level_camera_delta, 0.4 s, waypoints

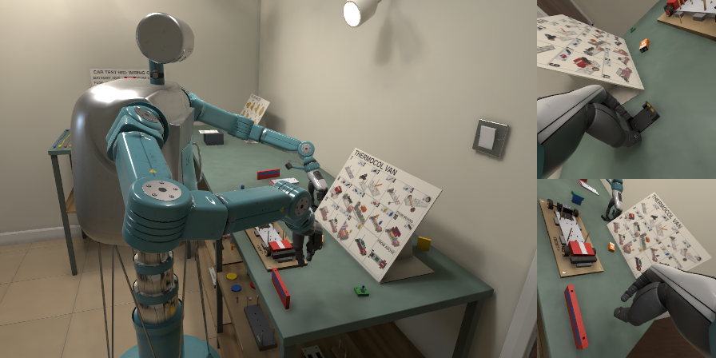R 110 488 758, 0 100 0, 65 0 76, 7, tips 15 31 125, 15 62 126, 6 44 74. L 213 584 1291, 1 100 0, -56 0 83, 16, tips 15 -24 126, 15 -68 127, 6 -43 74. Base. Camera 600, 1 35 94, 100 -4 0

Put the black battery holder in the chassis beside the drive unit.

R500500500500500500501t500500500i500500500m500500499 L500497500500500500485t501489496i502509496m500500496 B500500500
